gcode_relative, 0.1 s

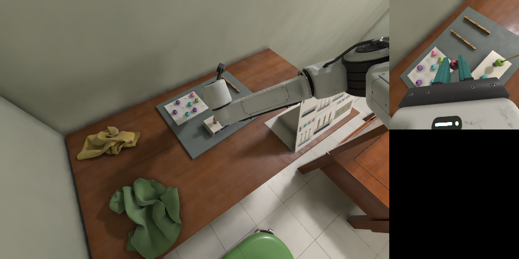R 882 -150 154, 58 -40 -71, -57 -82 0, 23. Base. Head -30 60. Camera 500 161 667, 43 -25 -87, -50 -87 0

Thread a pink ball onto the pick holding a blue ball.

G91 G1 X-16.5 Y-8.1 Z8.2 A0.0 B0.0 C2.4 S21.1
